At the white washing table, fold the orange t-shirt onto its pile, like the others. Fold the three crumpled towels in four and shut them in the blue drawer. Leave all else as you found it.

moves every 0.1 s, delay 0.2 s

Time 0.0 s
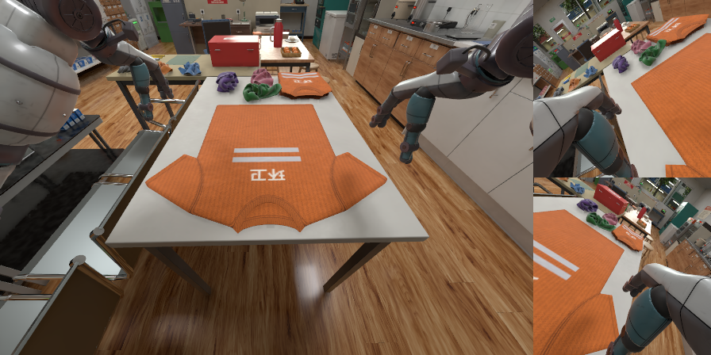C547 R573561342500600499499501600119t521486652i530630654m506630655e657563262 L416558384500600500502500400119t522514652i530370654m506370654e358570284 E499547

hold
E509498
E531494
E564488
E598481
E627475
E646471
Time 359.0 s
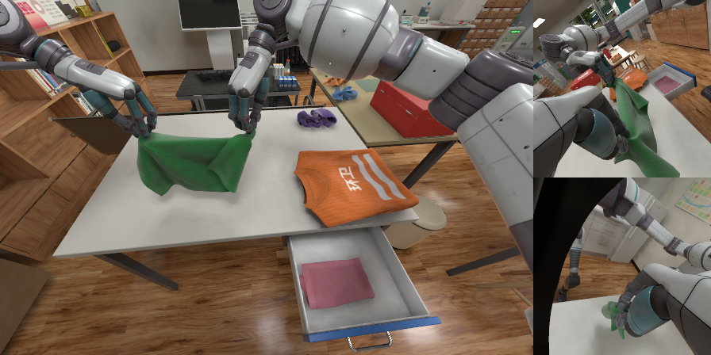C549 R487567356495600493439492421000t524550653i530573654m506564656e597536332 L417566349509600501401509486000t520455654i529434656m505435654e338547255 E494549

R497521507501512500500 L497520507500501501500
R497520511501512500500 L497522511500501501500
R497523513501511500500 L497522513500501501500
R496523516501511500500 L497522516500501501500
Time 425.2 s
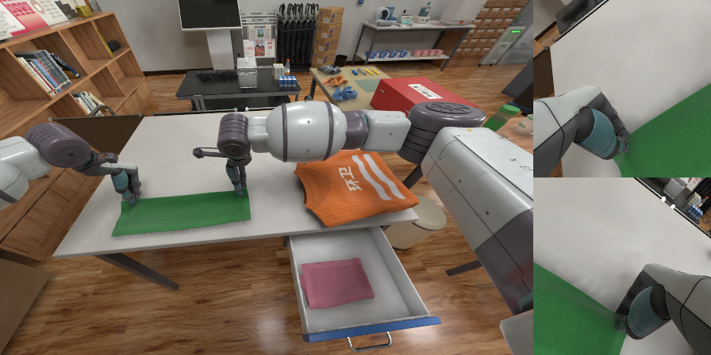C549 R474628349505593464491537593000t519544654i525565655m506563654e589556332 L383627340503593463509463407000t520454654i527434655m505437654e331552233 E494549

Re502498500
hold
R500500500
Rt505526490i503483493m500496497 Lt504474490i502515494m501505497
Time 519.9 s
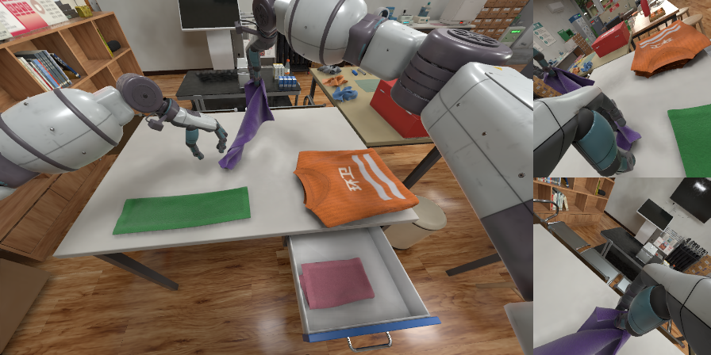C549 R488570444500600500467500594000t522548654i529567654m506565654e576529337 L447601373500600500415501447053t522479653i530406655m506405654e352565275 E494549

R500487493502495501500e512494496 L470496511500511501500
R500486493502494501500 L470497512500510501500
R499485493503494502500 L470498514500510500500
R499484492503495502500 L469498515499510500500
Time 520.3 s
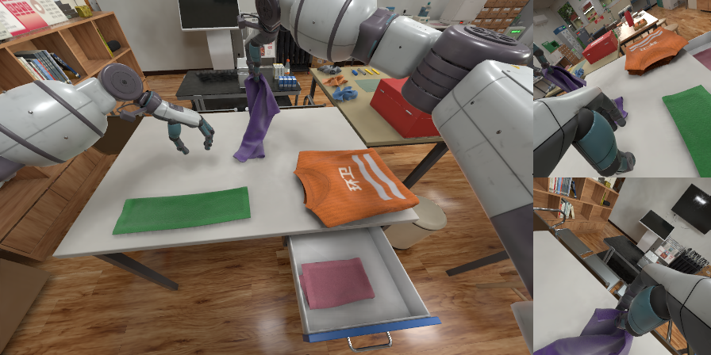C549 R488565441498600504461496592000t522548654i529567654m506565654e581527336 L434599376501600500408501461053t522479653i530406655m506405654e351563274 E494549

R500486493502495501500 L471499515499510500500
R499487493502496501500 L476499514500509501500
R499490495501497501500 L481500511500506501500e505495508
R499492496501498501500 L487499507500504501500
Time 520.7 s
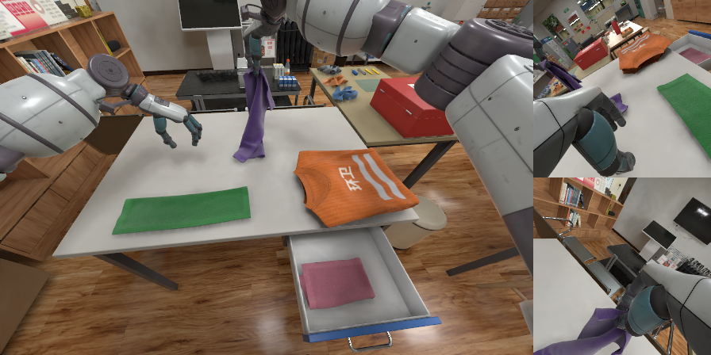C549 R487559438496600508454491588000t522548654i529567654m506565654e585526335 L422598381501600500403501474053t522479653i530406655m506405654e353563278 E494549

R500495498 L493499504
R500499499500499500500
hold
L500500500
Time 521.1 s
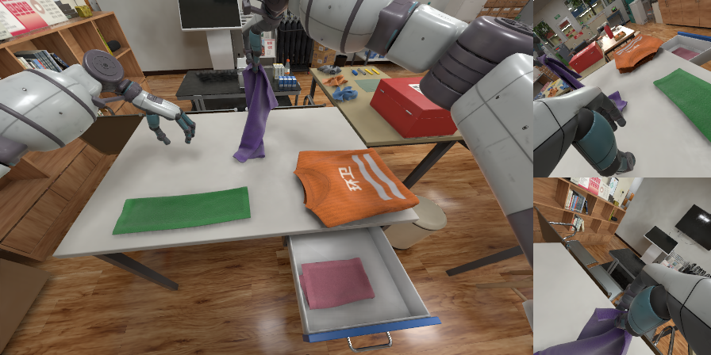C549 R487556437495599509451489587000t522549654i529567655m506565654e587525335 L416598385501600500402500481053t522479653i530406655m506405654e355562280 E494549

hold
hold
hold
R500495498501498501500
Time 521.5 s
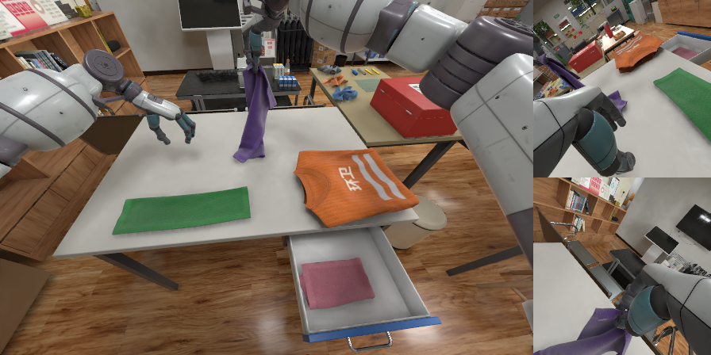C549 R487556437495599509451489586000t522549654i529567655m506565654e587525334 L416598385500600500402500481053t522479653i530406655m506405654e355561280 E494549

R500491497502496501500
R500485494503494502500
R499480492504492502500
R498476489504490503500e511496496
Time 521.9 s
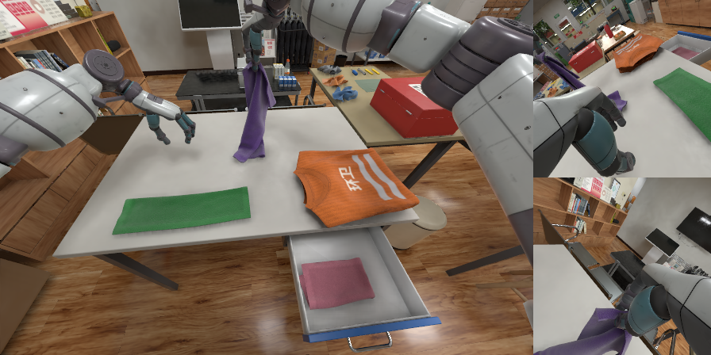C549 R487554436494599510449488585000t522549654i529567655m506565654e588525334 L416598385500600500402500481053t522479653i530406655m506405654e355561280 E494549

R498475488505488504500e514497495
R499475487504487504500
R499479487503487504500
R498477487503487505500
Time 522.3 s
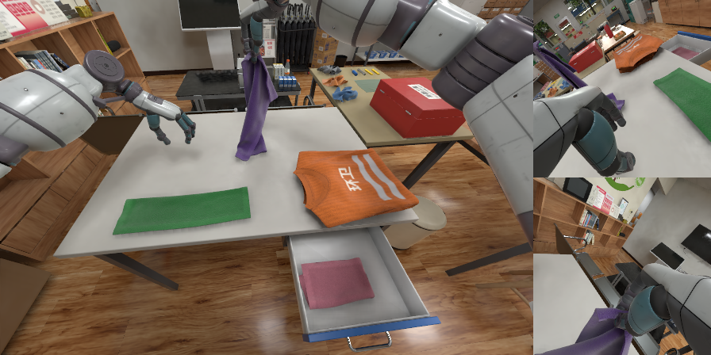C549 R486545433488598515439480577000t522549653i529567655m506564654e592524333 L416598385500600500402500481053t522479653i530406655m506405654e355561280 E494549

R498480485502486505500
R498481484502486505500
R498481484502486504500
R498482484502486504500
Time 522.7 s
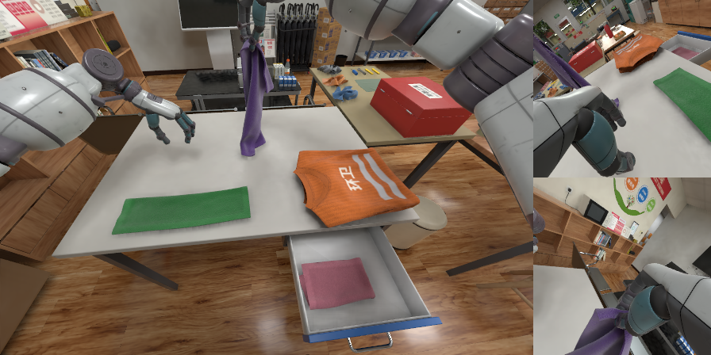C549 R485535427479596517427473563000t522549653i529567655m506564654e596526331 L416598385500600500402500481053t522479653i530406655m506405654e355561280 E494549

R498482484502486504500e504503498
R498483485502487505500
R498482486502487505500
R497483488502486505500
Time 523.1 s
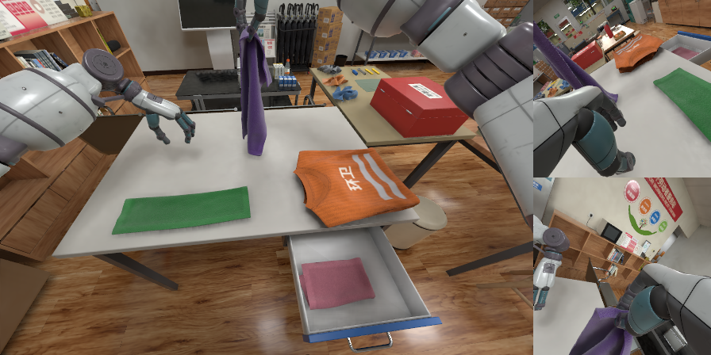C549 R483528420471594516418467547000t522549653i529568655m506564654e598528331 L416598385500600500402500481053t522479653i530406655m506405654e355561280 E494549

R496482489502486504500
R496482491502486504500
R497482492501486503500
R497482494500486503500
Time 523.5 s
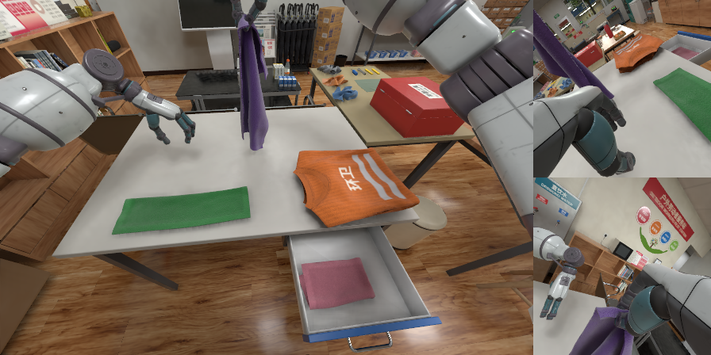C549 R482521415462591513413460529000t522549653i529568655m506564654e597530331 L416598385500600500402500481053t522479653i530406655m506405654e355561280 E494549

R496482495500486503500
R496484496500487503500
R497486498500488502500e480490505
R498489499500491501500
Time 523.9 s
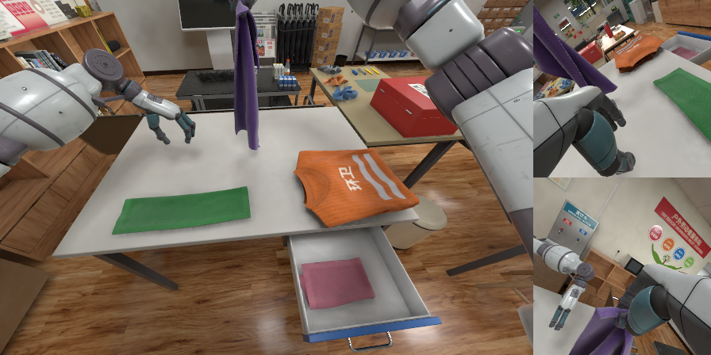C549 R480513412455589506411455512000t522549653i529568655m506564654e590530334 L416598385500600500402500481053t522479653i530406655m506405654e355561280 E494549

R498491499500494501500
hold
R500498500500499500500
hold
